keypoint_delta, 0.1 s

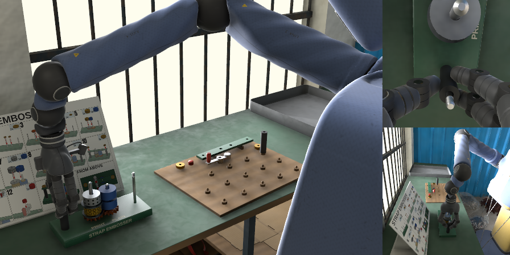R -335 673 1038, 2 100 -4, 58 -5 -81, 10, tips 0 -18 176, 15 15 178, -15 15 178. Camera 1581, 0 40 92, 100 0 0

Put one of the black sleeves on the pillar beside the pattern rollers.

R500499501506500491494501507t500505499i500496499m500496499
